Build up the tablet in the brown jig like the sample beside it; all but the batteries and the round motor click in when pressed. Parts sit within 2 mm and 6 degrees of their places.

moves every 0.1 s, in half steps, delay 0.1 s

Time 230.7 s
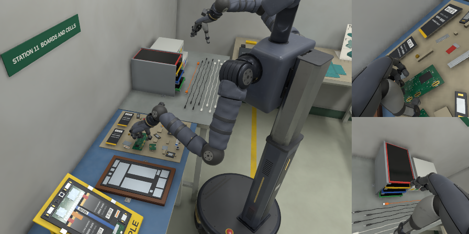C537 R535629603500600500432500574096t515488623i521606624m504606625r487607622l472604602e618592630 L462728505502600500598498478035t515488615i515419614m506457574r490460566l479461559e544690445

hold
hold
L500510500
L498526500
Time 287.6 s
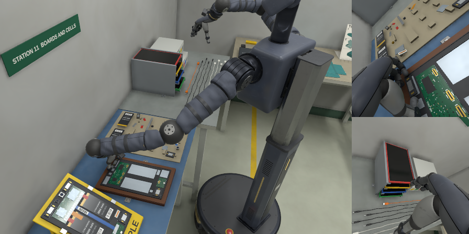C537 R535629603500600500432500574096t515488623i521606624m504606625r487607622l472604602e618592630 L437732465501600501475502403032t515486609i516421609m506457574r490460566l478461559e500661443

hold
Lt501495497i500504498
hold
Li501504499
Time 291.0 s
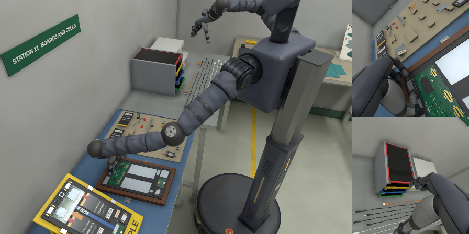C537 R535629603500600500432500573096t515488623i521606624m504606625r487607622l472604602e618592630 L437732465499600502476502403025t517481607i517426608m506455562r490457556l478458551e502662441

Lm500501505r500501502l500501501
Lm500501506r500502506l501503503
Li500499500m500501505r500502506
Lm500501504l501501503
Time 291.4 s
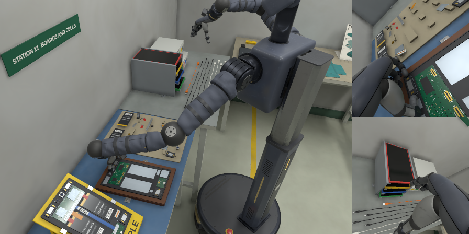C537 R535629603500600500432500574096t515488623i521606624m504606625r487607622l472604602e618592630 L437732465499600502476502403029t516484607i516423608m506456567r490458558l478459553e502662441

Lr500500502
Lm500500502r500500502l500500502
hold
Lt499502502i499498503m500500501r500501501l500500502
L499488496496500501500t499507510i499491513m500500502r500501501
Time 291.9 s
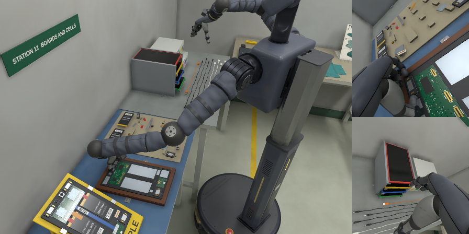C537 R535629603500600500432500574096t515488623i521606624m504606625r487607622l472604602e618592630 L437732465499600502476502403029t516484607i516422608m506456571r490459563l478461556e502662441

L498474490490500500500t499508511i499490513m500500502r500500502l501500502
L495470479484500502500t499506508i499489510m500500502r500500502
L492472473484500502500i499491504l501500502
L488478466484500502500t500501502i500499500m500500501l500500501e496474482
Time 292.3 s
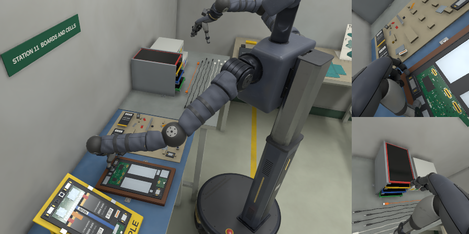C537 R535629603500600500432500573096t515488623i521606624m504606625r487607622l472604602e618592630 L437728463499600498475497403040t515491617i515415620m506456573r490459565l479461558e503660437

L490492465484500502500t500501501i500503498e493476489
L495502477e497490497
L498508490496500501500
L500518498
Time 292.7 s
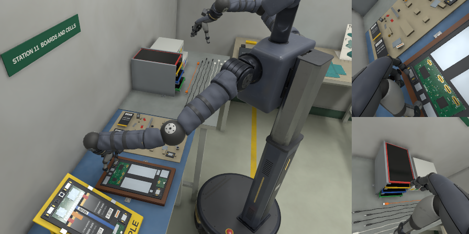C537 R535629603500600500432500574096t515488623i521606624m504606625r487607622l472604602e618592630 L434725455497599486475486404043t515493619i515413620m506457574r490459566l479461559e501656435

L500526500
L500532502
L502540500
L501540496i500496502
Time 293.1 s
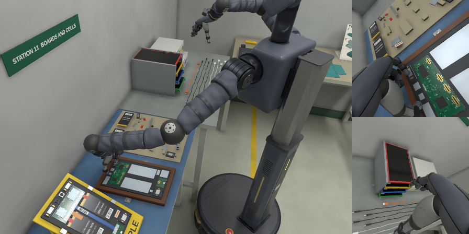C537 R535629603500600500432500574096t515488623i521606624m504606625r487607622l472604602e618592630 L434727456497599487475486404042t515493619i515416618m506456574r490459566l479461559e501657438

Li499494503
Li499492504
hold
L501534494t500499498i499495500
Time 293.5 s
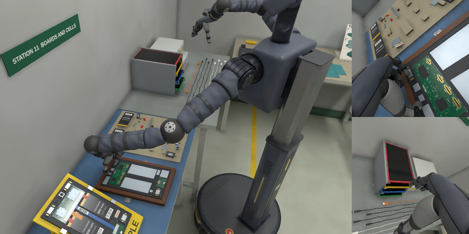C537 R536629603500600500432500574096t515488623i521606624m504606625r487607622l472604602e618592630 L435728456497599489475488404041t515493619i516418618m506456574r490459566l479461559e500657439

L499518494t501491490i500501493
L499496494t501489488i500502493
L499478496t500496493i501505493
L502466502t500498496i501505495
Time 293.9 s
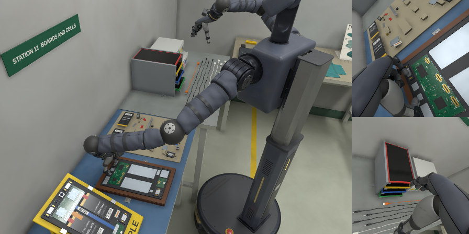C537 R534629603500600500432500574096t515488623i521606624m504606625r487607622l472604602e618592630 L434728455498599487475487404032t516485611i515419612m506456574r490459566l479461559e501657437

L518470508500500502500t500501499i499500500
L537476516t500497498i500502500m500500499r500500499l500500499
L557488526504500499500t500501500i500499500m500500501r500501500l501500500
L575496532505502497500t501498500i501503498m500500499r500500499
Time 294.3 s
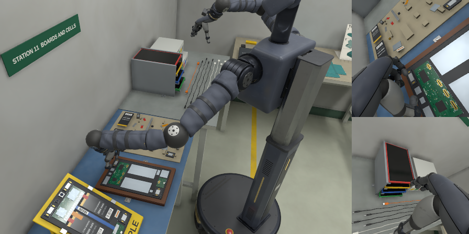C537 R535629603500600500432500574096t515488623i521606624m504606625r487607622l472604602e618592630 L438722457496599486476486404029t516484607i516422610m506456574r490459566l478461559e505655430

L586500536507502496500t501499499i500498500m500500501r500500501l500500501
L589498539506502499500t501496499i500501500m500500499r500499500l500500499
L587500540506500499500t500500499i500501499m500500501r500500501l500500501
L587500538508502498500l501500500e559512472
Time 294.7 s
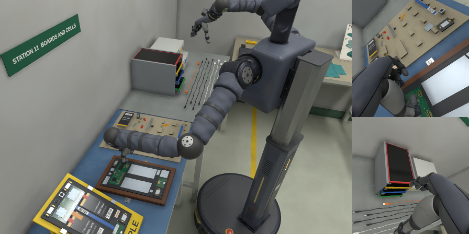C537 R535629603500600500432500574096t515488623i521606624m504606625r487607622l472604602e618592630 L456722465498599490474490404027t517482606i516422609m506457574r490460566l479461559e519658420

L585500538507502496500
L585500538507502496500
L587500538
L587500538506502499500
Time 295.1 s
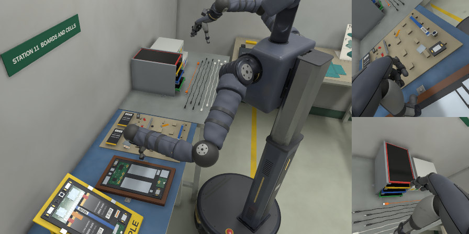C537 R535629603500600500432500574096t515488623i521606624m504606625r487607622l472604602e618592630 L472721472499600494473494404027t516482606i516424607m506457575r490460566l479461560e532661415

L587512540508502498500
L585526538507502496500
L571536531505500497500
L552538523504500499500
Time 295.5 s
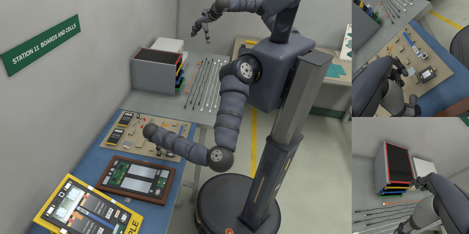C537 R535629603500600500432500574096t515488623i521606624m504606625r487607622l472604602e618592630 L493724481500600499472499404027t516482606i516424607m506456575r490460566l479461560e544664413

L530526514
L510510506502502500500
hold
hold
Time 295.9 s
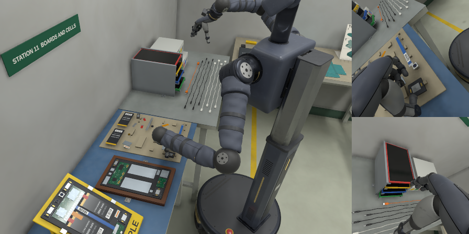C537 R535629603500600500432500574096t515488623i521606624m504606625r487607622l472604602e618592630 L500729485500600501472501404027t516482606i516424607m506456575r490460566l479461560e549667414

hold
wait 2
L500498498
hold
hold
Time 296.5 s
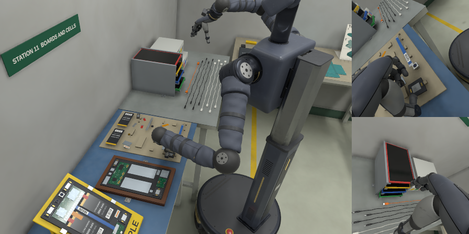C537 R535629603500600500432500574096t515488623i521606624m504606625r487607622l472604602e618592630 L500729485501600502471502404027t516482606i516424607m506456575r490460566l479461560e549666414

hold
L502516500
L502528500500498500500
L500528498
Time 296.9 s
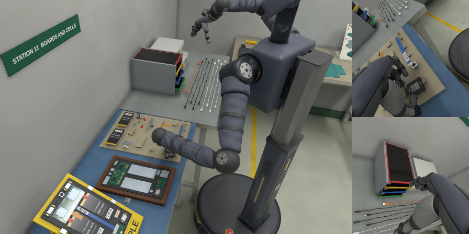C537 R535629603500600500432500574096t515488623i521606624m504606625r487607622l472604602e618592630 L500730485501600502471502404027t516482606i516424607m506456575r490460566l479461560e549667414

L500522500
L500514500
hold
hold
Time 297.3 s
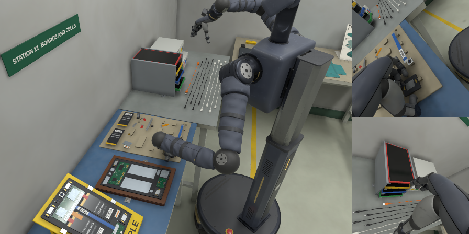C537 R535629603500600500432500574096t515488623i521606624m504606625r487607622l472604602e618592630 L500736484501600502472502404027t516482606i516424607m506456575r490460566l479461560e550669415

hold
L500498500t500496500i500505500
hold
L500498500i501505500
Lt501497500i501505500
Li501505500
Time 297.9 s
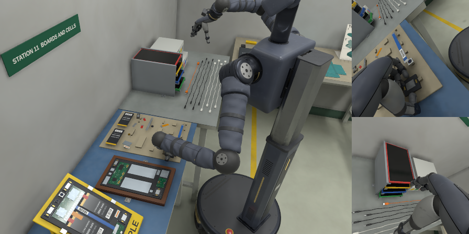C537 R535629603500600500432500574096t515488623i521606624m504606625r487607622l472604602e618592630 L500735484501600502472502404021t516479606i517429607m506456575r490460566l479461560e550668415

Lt500500501i500504500
Lt500502500i499500500
Lt500499499i500502499m500500499r500500499l500500499
Lt500495498i501505498m500500497r500500497l500500498
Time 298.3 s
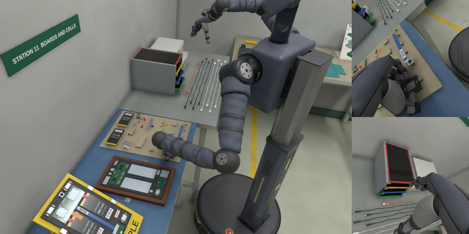C537 R535629603500600500432500574096t515488623i521606624m504606625r487607622l472604602e618592630 L500735484501600502472502404018t517478607i517433607m506456575r490460566l479461559e550668415

Lt500494498l500500497
Li501506498m500500497r500500497
Lm500500497r500500497l501500497
Lt500495498m500500497r500500497
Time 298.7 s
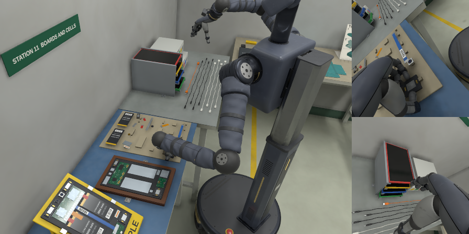C537 R535629603500600500432500574096t515488623i521606624m504606625r487607622l472604602e618592630 L500735484501600502472502404017t517477607i517432608m506456571r490460563l479461557e550668415

Lm500500497r500500497l501499498
Lm500500497r500500497l500500498
hold
Lm500500497r500499497l500500498
hold
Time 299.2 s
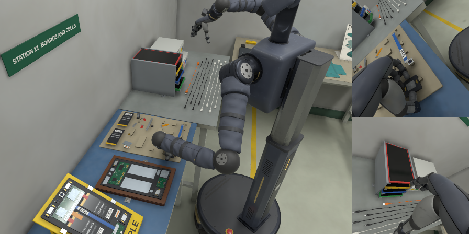C537 R535629603500600500432500574096t515488623i521606624m504606625r487607622l472604602e618592630 L500735484501600502472502404017t517476607i517432608m506456567r491460559l479461553e550668415

Lm500500497l500499499
L500496500m500499498r499499499
L500490500
L500482500r499499499l500499499
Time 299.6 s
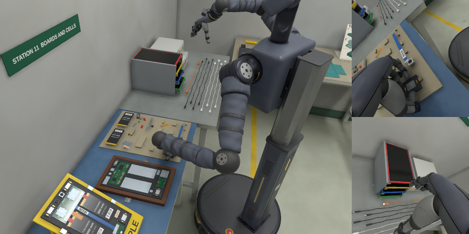C537 R535629603500600500432500574096t515488623i521606624m504606625r487607622l472604602e618592630 L500735484501600502472502404017t517476607i517432608m506456563r490459557l479460552e550668415

L500476500
L501466496500494500500
L499456486500482500500
L497462476500468500500
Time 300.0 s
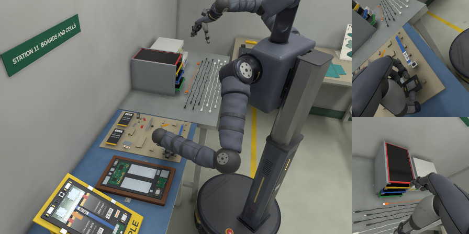C537 R535629603500600500432500574096t515488623i521606624m504606625r487607622l472604602e618592630 L500729484501600502474502404017t517476607i517432608m506455563r490458556l478459551e550666413

L495482468500456500500
L494496464500448500500
L494500463498446500500
L494500463498446502500
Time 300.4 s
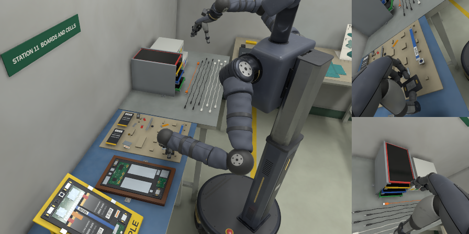C537 R535629603500600500432500574096t515488623i521606624m504606625r487607622l472604602e618592630 L499725478500600502504502400017t517476607i517432608m506455563r490458556l478459551e562665411

L494500463500448502500
L495500460500448500500
L495500460498446500500
L494502463498446502500
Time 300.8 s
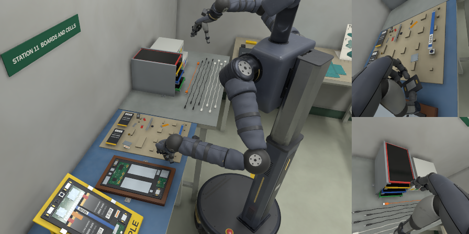C537 R535629603500600500432500574096t515488623i521606624m504606625r487607622l472604602e618592630 L498724469499600502543502410017t517476607i517432608m506455563r490458556l478459551e577665414

L494500463498448502500
R500500500 L494500464500448500500e551524546
L494500463500446500500
L494500463498446500500
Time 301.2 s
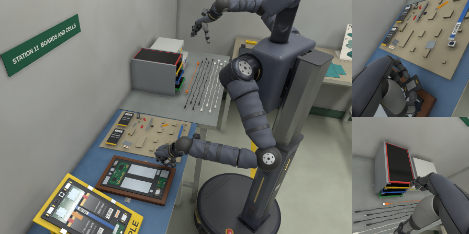C537 R535629603500600500432500574096t515488623i521606624m504606625r487607622l472604602e618592630 L496724461498600501575502434017t517476607i517432608m506455563r490458556l478459551e589669422

L494500463498448500500
L495508468498454500500
L497524476498464500500
L496526484498476500500e508516527
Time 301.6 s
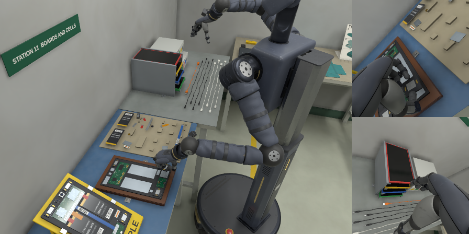C537 R535629603500600500432500574096t515488623i521606624m504606625r487607622l472604602e618592630 L495725454498600500593502463017t517476607i517432608m506455563r490458556l478459551e596675433

L498514492
hold
hold
hold
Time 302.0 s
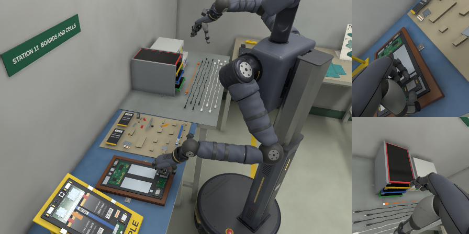C537 R535629603500600500432500573096t515488623i521606624m504606625r487607622l472604602e618592630 L494729451498600498597502477017t517476607i517432608m506455563r490458556l478459551e597677436

L500508500502500502500e503494493
L502514500503502503500e503488487
L502516500e503488485
L500512500e499490486
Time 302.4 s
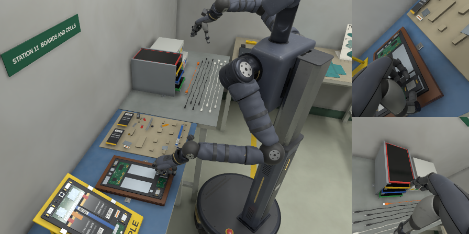C537 R535629603500600500432500574096t515488623i521606624m504606625r487607622l472604602e618592630 L495731451497600500597503476017t517476607i517432608m506455563r490458556l478459551e598676435

Le498494492
hold
hold
Lt499497499i501505498r500499500
Lt499499499i500502499
